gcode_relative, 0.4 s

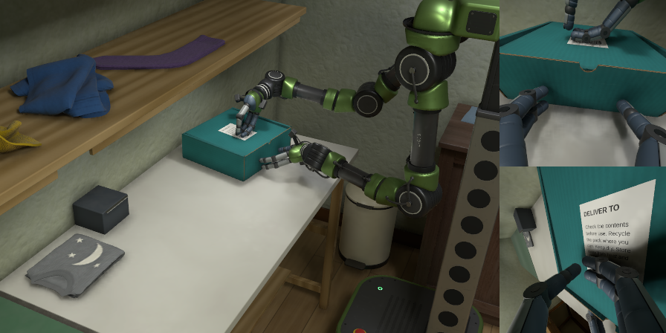R 681 55 112, 11 69 -72, -11 -71 -69, 2, tips 0 -11 146, 12 8 146, -12 9 147. L 557 45 42, 90 -11 -42, -12 -99 0, 100, tips 0 59 145, 12 -58 146, -12 -58 146. Base. Camera -144 1739 1040, 37 -79 -49, -90 -44 3

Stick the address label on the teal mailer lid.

T1 G91 G1 X37.5 Y-5.6 Z1.3 A0.0 B0.0 C0.0 S4.5
T1 M100 (middle) 0.0 0.9 -0.1
